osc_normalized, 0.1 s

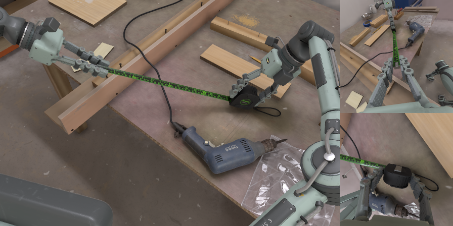R 582 -481 60, 4 46 -89, -7 -88 -46, 72. L 616 -86 174, -7 -82 -57, -100 8 0, 18. Camera 69 -221 715, 58 -5 -81, -8 -100 0

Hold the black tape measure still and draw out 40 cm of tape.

[0.002, 0.006, -0.006, -0.038, 0.006, 0.001, -0.07, 0.002, 0.022, 0.006, 0.000, 0.000, 0.000, 1.00]
